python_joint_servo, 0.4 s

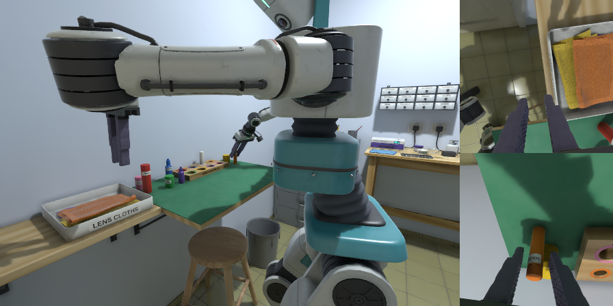R joints 101 97 -123 109 49 -47 61, 437 -574 56, 50 -28 -82, 49 87 0, 39. L joints 86 38 -72 92 85 -102 -57, 514 193 202, 7 -2 -100, 94 -32 7, 25. Torso joints 327. Base. Camera 71 628 336, 31 -93 -21, -95 -31 -1
right.servo_j([1.762, 1.691, -2.151, 1.902, 0.848, -0.824, 1.062])
right.gripper.move(0.039)
left.servo_j([1.501, 0.662, -1.252, 1.597, 1.482, -1.788, -0.990])
left.gripper.move(0.025)
torso.move(0.327)
base.move(0.000, 0.000, 0.000)

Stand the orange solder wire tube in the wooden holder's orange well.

right.gripper.move(0.037)
